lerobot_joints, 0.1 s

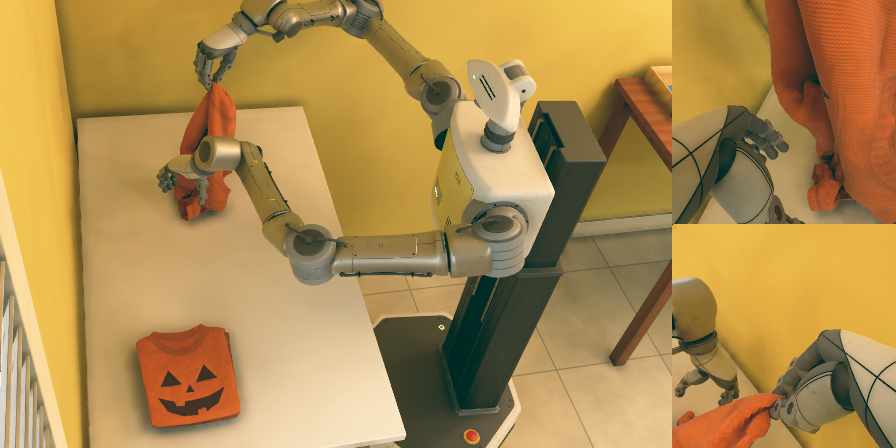R joints 54 81 -29 115 85 -60 19, 658 -336 1120, 22 13 -97, 84 48 26, 0, tips 17 44 135, 23 60 136, 7 56 137, -11 51 132. L joints 79 9 -67 69 53 -62 38, 719 -203 884, -1 0 -100, -76 65 1, 79, tips 11 -3 133, 25 -98 136, 7 -99 135, -11 -99 132. Torso joints 644. Base. Camera 730 1276 2365, -18 -66 -72, -98 14 12
{"right_j1.pos": 54.0, "right_j2.pos": 81.5, "right_j3.pos": -28.7, "right_j4.pos": 114.6, "right_j5.pos": 84.6, "right_j6.pos": -59.6, "right_j7.pos": 19.3, "right_grip.pos": 0, "right_thumb_x.pos": 17.4, "right_thumb_y.pos": 44.0, "right_thumb_z.pos": 134.6, "right_index_x.pos": 22.8, "right_index_y.pos": 60.0, "right_index_z.pos": 135.6, "right_middle_x.pos": 7.5, "right_middle_y.pos": 55.6, "right_middle_z.pos": 137.1, "right_ring_x.pos": -11.1, "right_ring_y.pos": 50.9, "right_ring_z.pos": 131.6, "left_j1.pos": 78.5, "left_j2.pos": 8.6, "left_j3.pos": -66.7, "left_j4.pos": 69.3, "left_j5.pos": 53.3, "left_j6.pos": -61.6, "left_j7.pos": 38.1, "left_grip.pos": 76, "left_thumb_x.pos": 10.9, "left_thumb_y.pos": -3.3, "left_thumb_z.pos": 133.5, "left_index_x.pos": 25.0, "left_index_y.pos": -98.3, "left_index_z.pos": 135.5, "left_middle_x.pos": 6.8, "left_middle_y.pos": -98.5, "left_middle_z.pos": 135.0, "left_ring_x.pos": -11.2, "left_ring_y.pos": -99.2, "left_ring_z.pos": 131.6, "t1.pos": 643.7, "forward.pos": 0.0, "left.pos": 0.0, "turn_left.pos": 0.0}

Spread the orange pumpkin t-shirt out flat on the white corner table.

{"right_j1.pos": 54.0, "right_j2.pos": 81.5, "right_j3.pos": -28.6, "right_j4.pos": 114.6, "right_j5.pos": 84.7, "right_j6.pos": -59.6, "right_j7.pos": 19.3, "right_grip.pos": 0, "right_thumb_x.pos": 22.4, "right_thumb_y.pos": 81.9, "right_thumb_z.pos": 114.4, "right_index_x.pos": 21.2, "right_index_y.pos": 38.6, "right_index_z.pos": 125.6, "right_middle_x.pos": 5.0, "right_middle_y.pos": 40.2, "right_middle_z.pos": 128.4, "right_ring_x.pos": -11.1, "right_ring_y.pos": 50.8, "right_ring_z.pos": 131.6, "left_j1.pos": 75.9, "left_j2.pos": 6.2, "left_j3.pos": -68.4, "left_j4.pos": 65.5, "left_j5.pos": 50.5, "left_j6.pos": -57.9, "left_j7.pos": 37.8, "left_grip.pos": 76, "left_thumb_x.pos": 10.8, "left_thumb_y.pos": -3.6, "left_thumb_z.pos": 133.5, "left_index_x.pos": 24.9, "left_index_y.pos": -98.2, "left_index_z.pos": 135.6, "left_middle_x.pos": 6.8, "left_middle_y.pos": -98.5, "left_middle_z.pos": 135.0, "left_ring_x.pos": -11.1, "left_ring_y.pos": -99.2, "left_ring_z.pos": 131.6, "t1.pos": 643.7, "forward.pos": 0.1, "left.pos": -0.2, "turn_left.pos": 0.0}
